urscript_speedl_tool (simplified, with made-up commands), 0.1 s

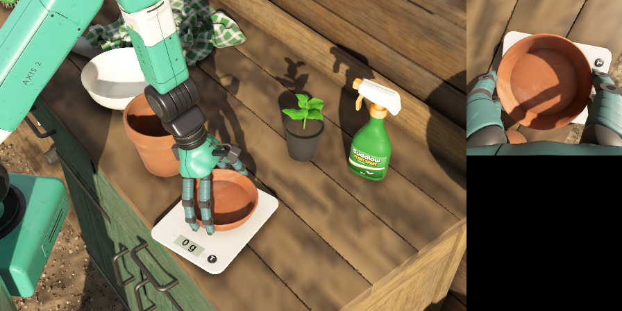R -42 917 792, 29 95 -13, -41 0 -91, 126, tips 19 -79 144, 18 77 144, -18 72 144, -18 -75 143. Camera 971, -1 71 71, 100 2 0

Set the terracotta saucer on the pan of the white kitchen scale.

speedl(in_tool([-0.014, -0.001, 0.052, 0.00, 0.00, 0.00]), a=5)
rq_move(4)
set_thumb([0.000, 0.000, 0.000])
set_index([0.000, 0.000, 0.000])
set_middle([0.000, 0.000, 0.000])
set_ring([0.000, 0.000, 0.000])
